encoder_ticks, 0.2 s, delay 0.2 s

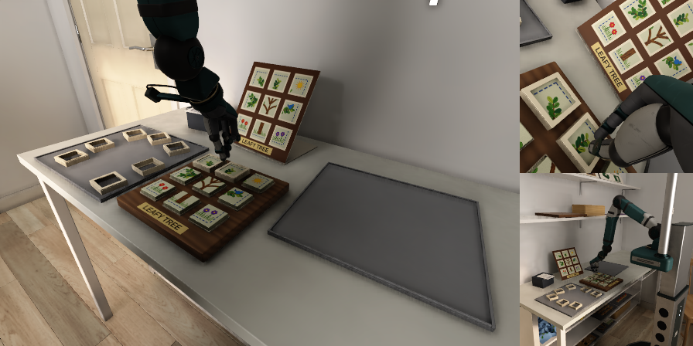R joints -7 52 119 -26 -10, 539 66 85, -2 -11 -99, 96 26 -5, 0, tips 15 39 124, 17 55 126, 7 43 74. Torso joints 782. Camera 172 -353 351, 66 57 -50, 66 -75 2
1971,2642,3406,1750,1929,0,15,39,124,17,55,126,7,43,74,782

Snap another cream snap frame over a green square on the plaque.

1943,2637,3425,1736,2012,48,15,3,124,15,91,126,7,43,74,782
